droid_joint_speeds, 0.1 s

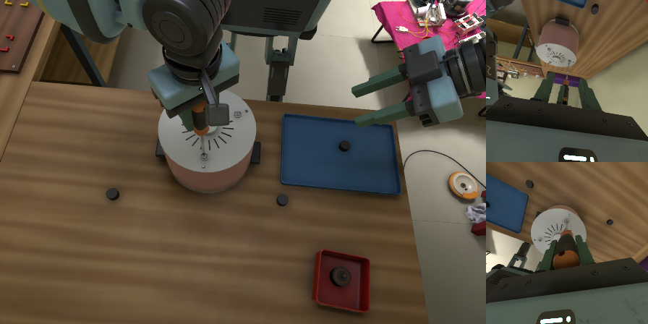R joints 136 27 -99 102 -69 87 34, 454 -89 290, 0 0 -100, 63 -78 0, 33. L joints 112 63 -73 117 123 -67 -37, 425 166 324, 1 -71 -71, 100 1 1, 46. Torso joints 444. Base. Camera 718 -31 730, -40 4 -92, -7 100 7

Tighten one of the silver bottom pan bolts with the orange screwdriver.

[-0.19, 0.02, 0.19, 0.02, -0.13, 0.13, -2.00, 1.00, -0.03, 0.01, -0.01, 0.00, 0.00, 0.01, -0.02, 0.58, 0.007, 0.000, 0.000, 0.00]
